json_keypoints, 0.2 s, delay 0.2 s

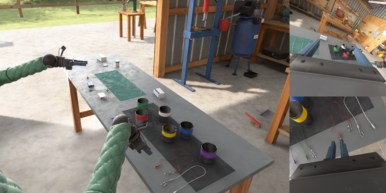R 730 -498 107, 53 -21 -82, -37 -93 -1, 15. L 797 183 315, 84 -54 -10, -50 -82 27, 110. Camera 168 -1083 833, 59 65 -48, 75 -66 3
{"right": {"points": [665.9, -472.9, 205.3, 736.4, -481.8, 107.0, 723.5, -513.9, 106.8]}, "left": {"points": [697.2, 247.6, 327.7, 765.0, 129.3, 332.5, 829.9, 236.5, 297.8]}}

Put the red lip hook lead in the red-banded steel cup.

{"right": {"points": [648.5, -477.8, 201.9, 719.0, -488.1, 103.9, 705.5, -519.9, 103.6]}, "left": {"points": [697.9, 247.6, 327.2, 765.8, 129.3, 332.0, 830.6, 236.5, 297.2]}}
